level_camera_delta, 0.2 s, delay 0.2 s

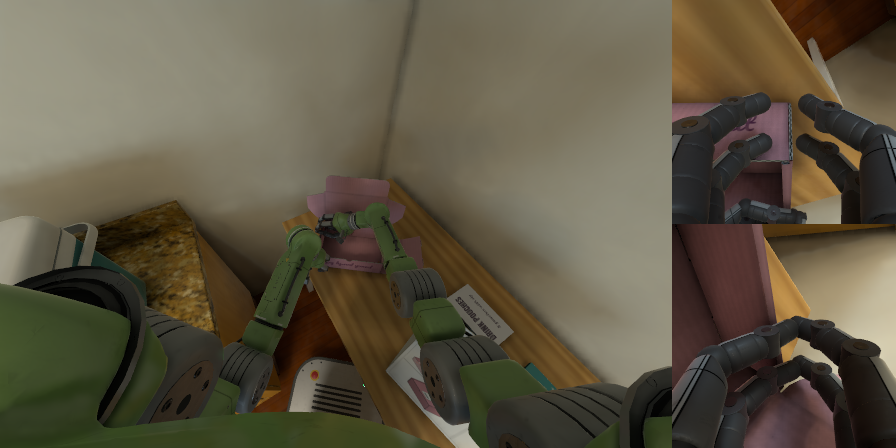R -56 727 519, -76 60 23, -58 -80 17, 0, tips 19 4 141, 18 10 148, -18 13 150, -18 6 142. L -74 746 374, 4 97 24, -98 0 17, 20, tips 18 18 147, 18 -18 147, -18 -17 146, -18 18 147. Base. Camera 814, 0 80 60, 100 0 0

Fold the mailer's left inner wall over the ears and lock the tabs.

R501507497499500500501t500490501i500486490m500483489r500496498 L498493493500499500512t500507500i500493500m500487501r500507500 B500500500
